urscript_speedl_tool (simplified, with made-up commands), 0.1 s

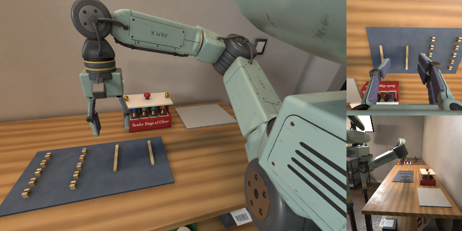R -159 242 360, 0 100 -1, -97 -1 -25, 64. Base. Camera 418, 2 50 87, 100 -3 0

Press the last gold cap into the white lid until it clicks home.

speedl(in_tool([0.059, -0.030, -0.160, 0.00, 0.00, 0.00]), a=5)
rq_move(119)
set_base([0.000, 0.000, 0.00])
